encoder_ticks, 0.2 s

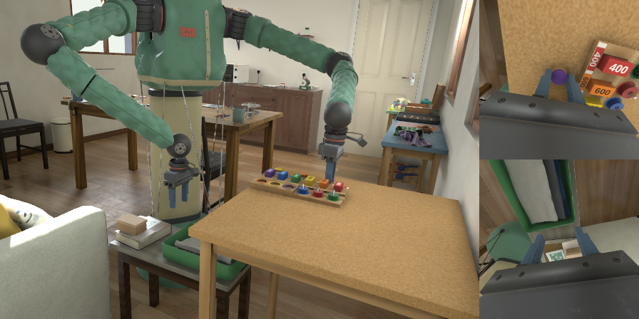R joints 72 45 -122 109 -123 54 45, 567 -224 641, 0 0 -100, 56 -83 0, 60. L joints 70 33 -91 77 76 -74 -99, 882 185 784, 0 0 -100, 57 -82 0, 29. Torso joints 758. Base. Camera 1693 -609 1151, -84 47 -28, 47 88 5
2868,2560,654,3288,649,2661,2555,60,2842,2424,1011,2924,2907,1206,918,29,758,0,0,2048

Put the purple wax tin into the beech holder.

2868,2560,654,3288,649,2661,2555,60,2842,2424,1012,2924,2908,1205,918,24,758,0,0,2048
